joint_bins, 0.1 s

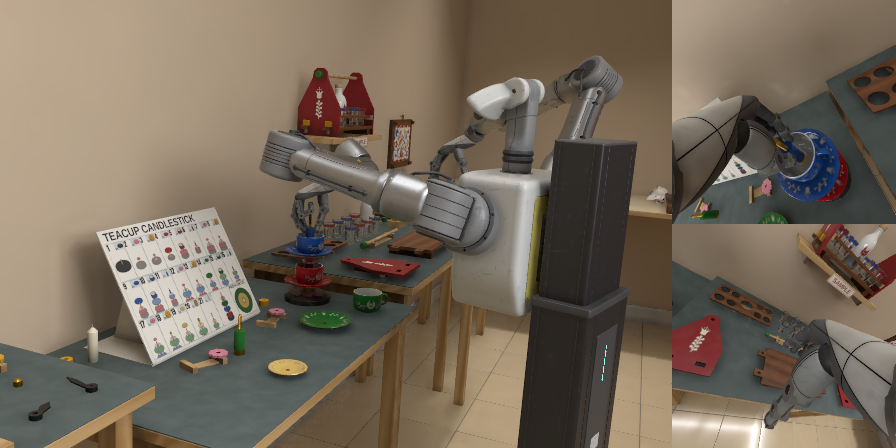R joints 7 145 -31 108 -22 29 156, 503 -487 331, 0 0 -100, 100 0 0, 104, tips 9 -10 133, 25 112 135, 7 113 135, -11 113 131. L joints 98 32 -83 105 67 -99 121, 653 -16 208, 1 0 -100, -87 -49 0, 16, tips 16 -34 134, 26 -65 136, 7 -66 136, -11 -47 60. Torso joints 559. Base. Camera -585 1363 570, 63 -76 -19, -76 -65 5

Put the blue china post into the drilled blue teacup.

128 128 128 128 128 128 128 255 128 128 128 128 128 128 128 128 128 128 128 128 127 128 128 128 127 128 128 2 128 128 128 128 128 128 128 128 128 128 128 128 128 128 128 128
